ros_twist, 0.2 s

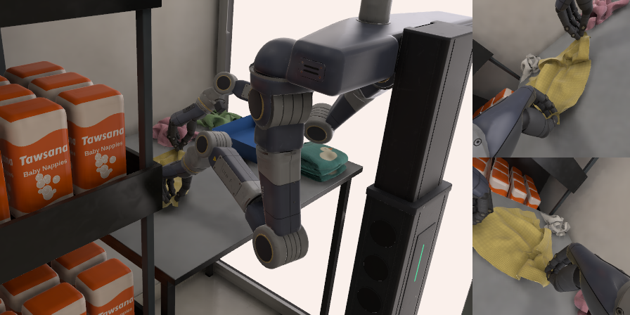R 602 26 873, 6 9 -99, 57 82 10, 0, tips 15 48 121, 21 55 125, 4 51 124, -12 49 122, -27 51 109. L 435 180 829, 6 2 -100, -98 -18 -7, 0, tips 16 -42 122, 21 -57 125, 4 -58 124, -12 -54 122, -27 -56 110. Base. Camera -534 972 1560, 62 -65 -44, -70 -71 6

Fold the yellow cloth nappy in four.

right_twist: {linear: {x: 0.000, y: 0.000, z: 0.000}, angular: {x: 0.00, y: 0.00, z: 0.00}}
right_gripper: {position: 0.000}
right_thumb: {thumb_x: 0.000, thumb_y: 0.000, thumb_z: 0.000}
right_index: {index_x: 0.000, index_y: 0.000, index_z: 0.000}
right_middle: {middle_x: 0.000, middle_y: 0.000, middle_z: 0.000}
right_ring: {ring_x: 0.000, ring_y: 0.000, ring_z: 0.000}
right_little: {little_x: 0.000, little_y: 0.000, little_z: 0.000}
left_twist: {linear: {x: 0.017, y: 0.021, z: 0.081}, angular: {x: -0.01, y: -0.07, z: -0.08}}
left_gripper: {position: 0.000}
left_thumb: {thumb_x: 0.000, thumb_y: 0.000, thumb_z: 0.000}
left_index: {index_x: 0.000, index_y: 0.000, index_z: 0.000}
left_middle: {middle_x: 0.000, middle_y: 0.000, middle_z: 0.000}
left_ring: {ring_x: 0.000, ring_y: 0.000, ring_z: 0.000}
left_little: {little_x: 0.000, little_y: 0.000, little_z: 0.000}
cmd_vel: {linear: {x: 0.000, y: 0.000}, angular: {z: 0.00}}
